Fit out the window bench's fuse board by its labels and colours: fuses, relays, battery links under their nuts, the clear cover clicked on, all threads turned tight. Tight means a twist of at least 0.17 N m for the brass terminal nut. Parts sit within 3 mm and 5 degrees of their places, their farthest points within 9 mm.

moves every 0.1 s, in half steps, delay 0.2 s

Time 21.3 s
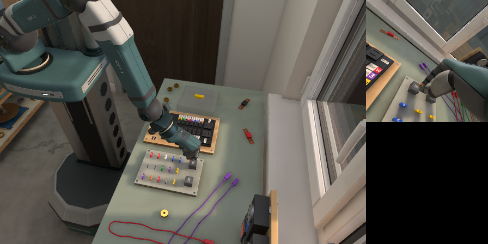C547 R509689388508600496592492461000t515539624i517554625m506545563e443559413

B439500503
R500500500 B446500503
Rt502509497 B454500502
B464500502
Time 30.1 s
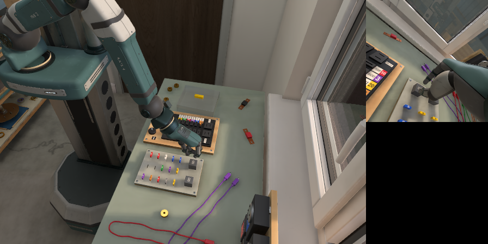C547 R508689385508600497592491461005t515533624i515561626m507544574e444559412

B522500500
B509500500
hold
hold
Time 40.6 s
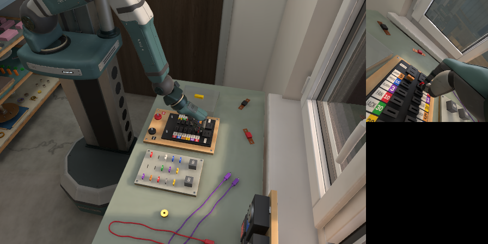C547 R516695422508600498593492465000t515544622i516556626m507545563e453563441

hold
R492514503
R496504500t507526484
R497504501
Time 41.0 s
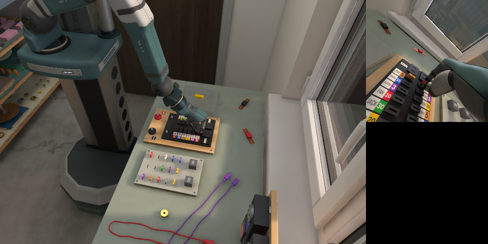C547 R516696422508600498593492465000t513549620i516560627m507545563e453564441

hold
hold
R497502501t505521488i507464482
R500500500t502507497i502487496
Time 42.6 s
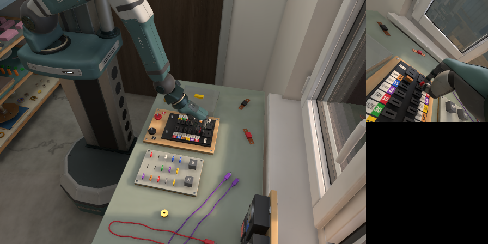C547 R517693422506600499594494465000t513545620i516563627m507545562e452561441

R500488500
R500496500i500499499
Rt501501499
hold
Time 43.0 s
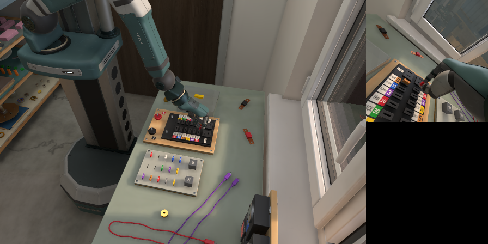C547 R517689422506600498594494465000t513545620i516563627m507545562e451558442

hold
Rt511504500i500509501m500498504
Rt533516494i501538498m499501533
Rt544529481i506565484m497538561
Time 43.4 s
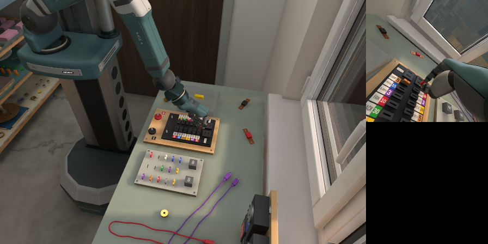C547 R517689422506600498594494465000t514546620i516563626m507545562e451558442

Rt537540467i507568470m497595545
Rt513544459i509543474m499602511
Rt495534468i507519484
Rt497517481i504502498m501522487
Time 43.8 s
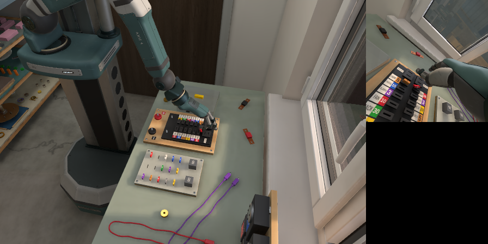C547 R517689422506600498594494465015t559571604i520624614m503579624e451558442

Rt498505495i501490508m500507495
Rt503499500i498469515m500485508
Rt502496504i497452508m500458511
Rt503494506i498455498m501445503
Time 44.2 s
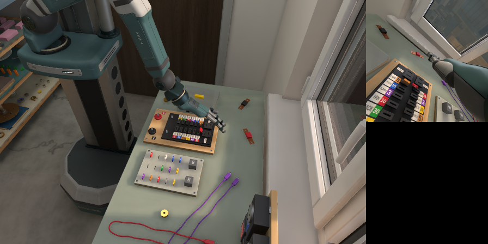C547 R517689422506600498594494465024t560603573i526638602m504646609e451558442

Rt503495505i499470491m501457494
Rt503496503m500478492
Rm500492496
hold
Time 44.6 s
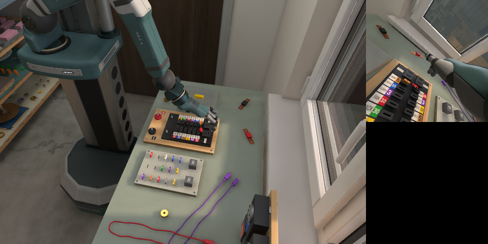C547 R517689422506600498594494465000t562598578i523585608m505592615e451558442

hold
Rt507491506i499502506m500495499
Rt512463524i497510516m500481492
Rt495432540i494523517m500467482
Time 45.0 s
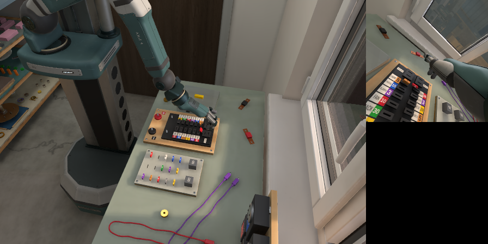C547 R517689422506600498594494465000t565594581i523581606m505584611e451558442

Rt458411539i494521511m501468472
Rt447427522i495513503m501478472
Rt457456506i497502501
Rt476480497i499499500
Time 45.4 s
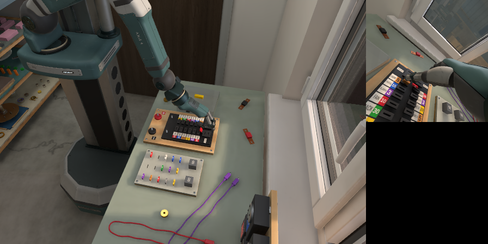C547 R517689422506600498594494465043t552520624i517605623m505550588e451558442

Rt489491497m500499497
Rt494495498
hold
Rt499499500m500500499
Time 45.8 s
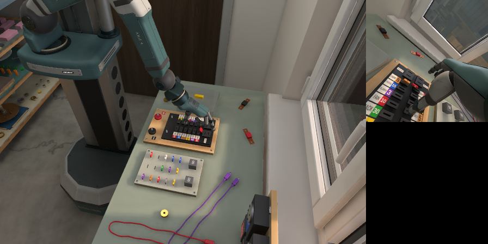C547 R517689422506600498594494465070t517489623i515605624m506544575e451558442

hold
hold
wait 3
Rt500513501i500485502
Rt500516501i500481502
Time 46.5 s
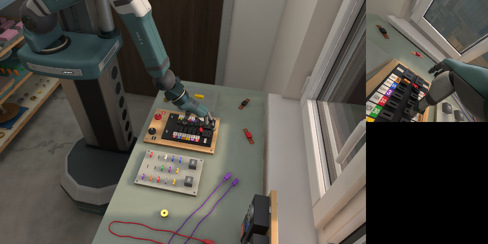C547 R517689422506600498594494465072t515488623i515605623m506544574e451558442

Rt500515501i500484501
Rt500512500i500488500
Rt500514500i500488500
Rt500513500i500488500
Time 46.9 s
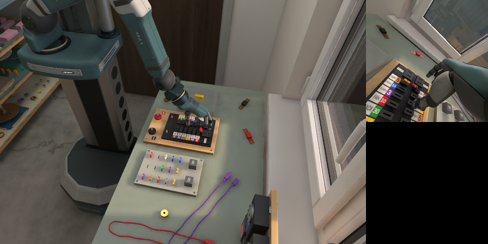C547 R517689422506600498594494465045t515505624i516586625m506544574e451558442

Rt500511500i500488500
Rt500509500i500488500
Rt500509500i500488500
Rt500509500i500488500
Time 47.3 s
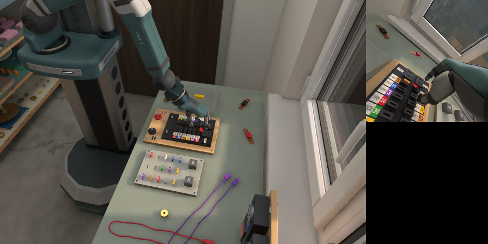C547 R517689422506600498594494465025t515518624i516572625m506544574e451558442

Rt500510500i500495500
Rt500511500i500495500
Rt500508498i501490497m500500499
Rt500500499i500498500m500499500
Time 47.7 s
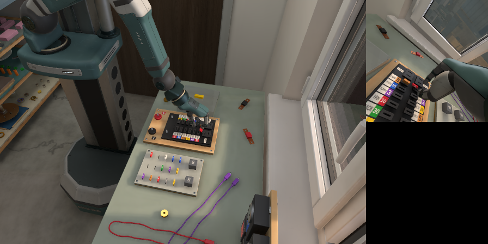C547 R517689422506600498594494465008t515529625i516561626m506544574e451558442

Rt500507498i501493498
Rt502521493i503482492m500500498
Rt500501501i500503501m500501500
Rt500502499i498498499m500500499
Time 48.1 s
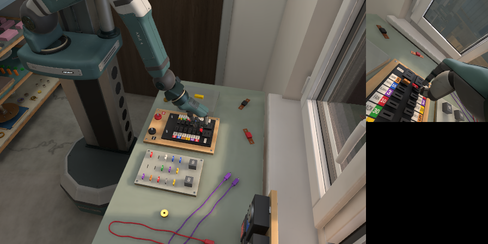C547 R517689422506600498594494465000t515536623i517554624m506543574e451558442

Rt499495502i495508502m500500502
Ri497505501m500500501
hold
hold
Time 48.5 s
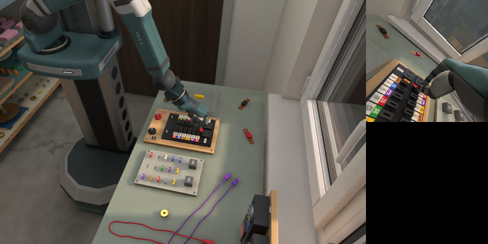C547 R517689422506600498594494465000t515538623i517554624m506543574e451558442

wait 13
R501502503500498500500
R502504505
R502504505498498499500
R502504505499498497500
R504504506499498497500
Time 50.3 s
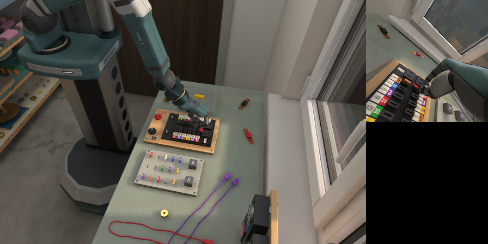C547 R517690423506600498594494466000t515536624i516558625m506544574e451559442

R504506506
R504506506498498499500
R502506505499498497500
R501508503
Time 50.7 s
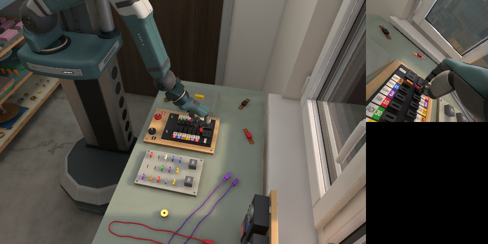C547 R518691424507600498594492467000t515536624i516558625m506544574e452560443

R501510503
R499512502
R500512500
R500512500
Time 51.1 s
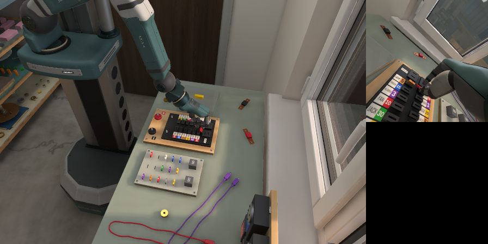C547 R518693425508600497594491468000t515536624i516558625m506544574e453562443

R500510500
hold
hold
R501500498
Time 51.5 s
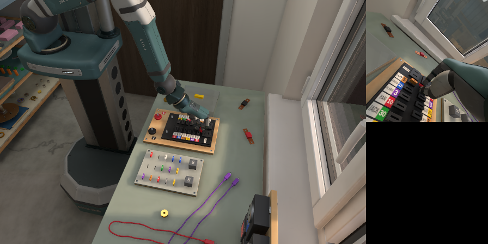C547 R518695425508600497594491468000t515536624i516558625m506544574e454564442

R501502498
R503502497
R505500498
R504498500
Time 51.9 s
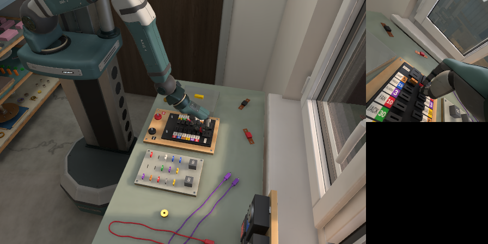C547 R518696424508600497594491468000t515536624i516558625m506544574e454564442

R504498500
R503496499
R503496499t501500500
R504496500
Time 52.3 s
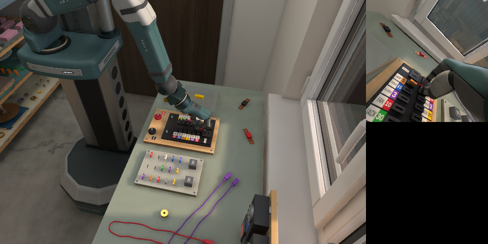C547 R519695424508600497594491468001t515535625i516558625m506544574e454564442

R505496498
hold
R503498499
hold
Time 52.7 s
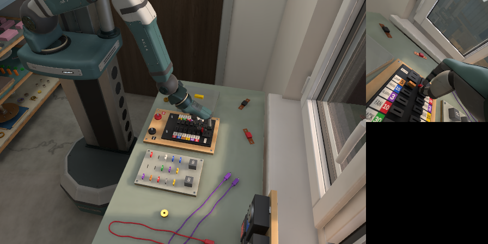C547 R520695424508600497594491468001t515535624i516558625m506544574e454564442

hold
hold
hold
R499502502
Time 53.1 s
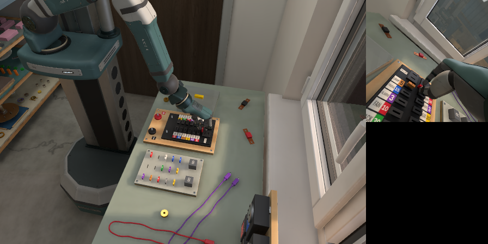C547 R521695424508600497594491468001t515535624i516558625m506544574e454564442

R499504502
R500504500
R500504500
hold
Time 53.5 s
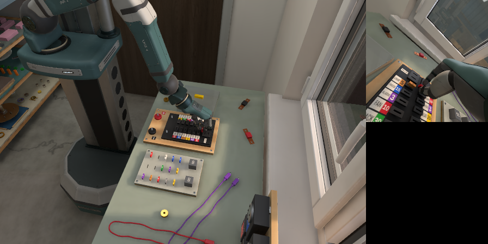C547 R521695424508600497594491468001t515535624i516558625m506544574e454564442

hold
Rt500505500i501496500
hold
Rt500505500
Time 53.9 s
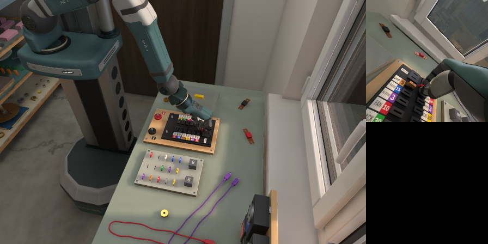C547 R521695424508600497594491468000t515536624i516557625m506544574e454565442

Rt500501500i500499500
Rt500505498i500496498m500500499
Rt501509497i501491497m500500497
Rt501510496
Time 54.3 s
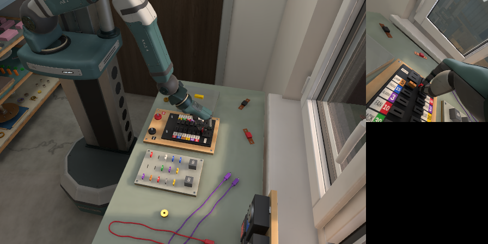C547 R521695424508600497594491468000t515538625i516556626m506544574e454565442

Rm500500497
Rt501510497i502491497m500500497
Rm500500497
Rm500500497
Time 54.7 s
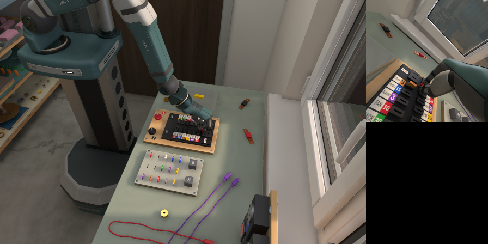C547 R521695424508600497594491468000t516539624i516554625m506544571e455565442

hold
Rm500500497
R500498500
R500492500m500500497
R498486499
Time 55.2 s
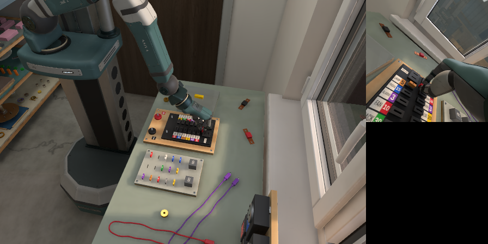C547 R521695424508600497594491468000t516539624i517554625m506544567e455565442

R498482499m500501497
R495482498
R487486494500502500500
R484488491
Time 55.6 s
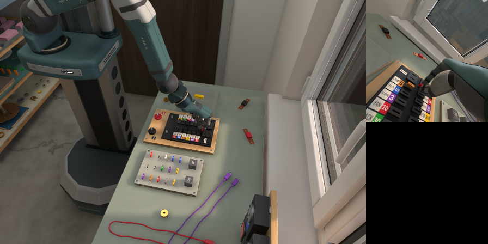C547 R520693424509600497594491468000t516539624i517554625m506544564e453563443

R482492490500502500500
R488494493
hold
hold
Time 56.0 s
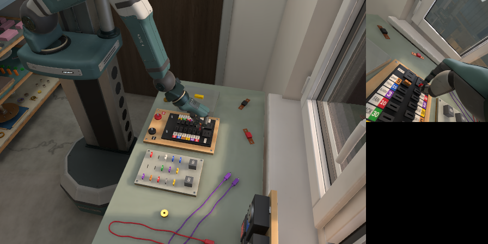C547 R517690422508600497594491467000t516539624i517554625m506545563e452560442

hold
R498506499499502497500
R496512500501502494500
R496514500501502494500
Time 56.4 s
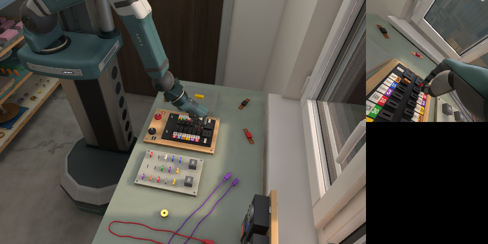C547 R517690422509600497594491466000t516539624i517554625m506545563e451559442

R497512501500500496500
R500508500499500497500
R500502500
hold
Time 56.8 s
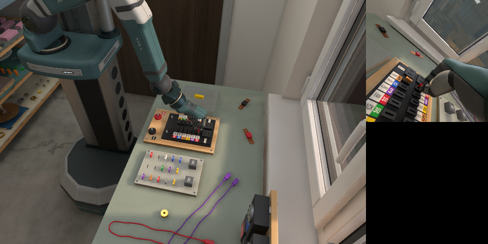C547 R516693422512599496593487465000t516539624i517554625m506545563e452562441

hold
R500504500
R499506502
hold
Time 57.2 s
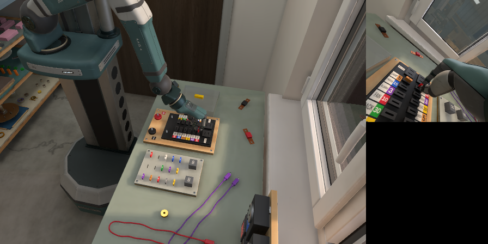C547 R516693422513599496593487465000t516539624i517554625m506545563e453562441

R497504501
R498504499
hold
Rt502512496i501489496
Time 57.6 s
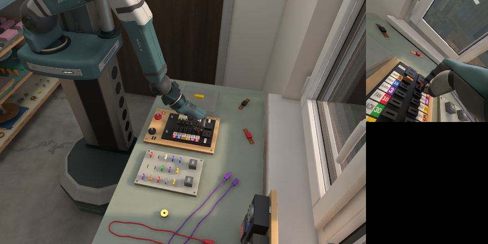C547 R516693422513599496593487465000t516539624i517554625m506545563e453562441

R497506501t503518493i503482492m500500501
R497510501t503521491i503479490
Rt503521491
Rm500500499
